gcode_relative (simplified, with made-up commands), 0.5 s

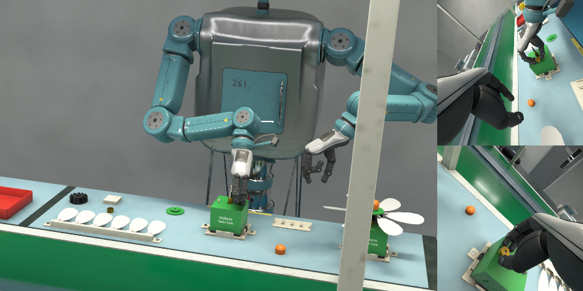R 373 28 102, 0 -1 -100, 100 2 0, 17, tips 15 30 124, 24 63 125, 6 61 124. L 407 231 204, 1 0 -100, -47 88 0, 16, tips 15 -25 124, 16 -68 125, 7 -44 74. Base. Camera 2046 339 810, -93 -21 -31, -24 97 5

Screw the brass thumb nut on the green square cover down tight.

T1 G91 G1 X-0.9 Y0.4 Z0.3 A0.0 B-0.2 C51.1 S19.9
T1 M100 (thumb) 0.2 -1.0 -0.5
T1 M100 (index) 0.0 1.1 0.1
T1 M100 (middle) 0.0 2.1 0.1
T2 G91 G1 X0.0 Y0.0 Z0.0 A0.0 B0.0 C0.0 S15.0
